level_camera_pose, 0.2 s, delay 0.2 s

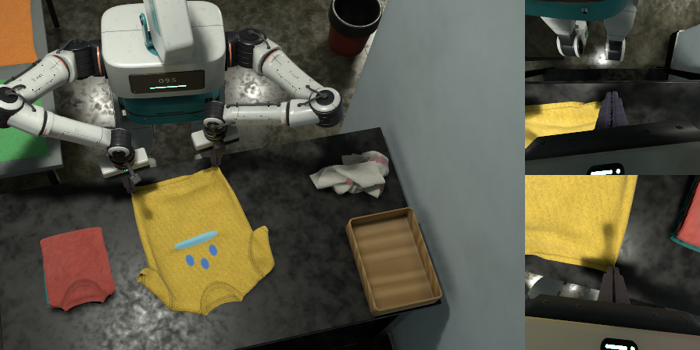R -252 1857 823, 2 100 -5, -93 0 -36, 2. L -4 1858 919, 2 100 -4, 93 -1 36, 2. Base. Camera 1882, 7 90 43, 100 -7 0
R437964456502600495407500464002 L499964480502600496593499536002 B500500500

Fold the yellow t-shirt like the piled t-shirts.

R436965455501600500407501464026 L501965480500600500593500537026
